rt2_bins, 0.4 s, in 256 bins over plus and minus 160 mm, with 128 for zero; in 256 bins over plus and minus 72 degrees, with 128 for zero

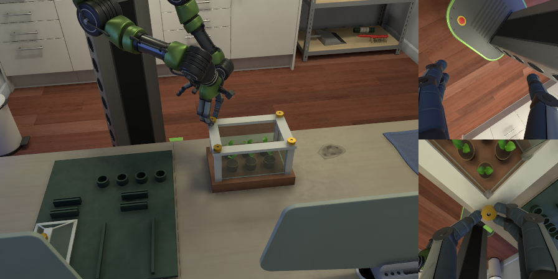R 493 60 926, 1 0 -100, 41 -91 1, 18, tips 0 -18 146, 12 18 147, -12 15 147. L 78 218 704, -28 -20 -94, -77 -53 34, 126, tips 0 75 145, 12 -74 147, -12 -74 147. Base. Camera 1342 -454 1640, -67 40 -63, 53 85 -3

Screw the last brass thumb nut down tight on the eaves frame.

0 128 128 128 128 128 113 255 128 139 123 128 118 125 128 121 124 128 128 128 128 128 128 0 128 128 128 128 128 128 128 128 128 128 128 128
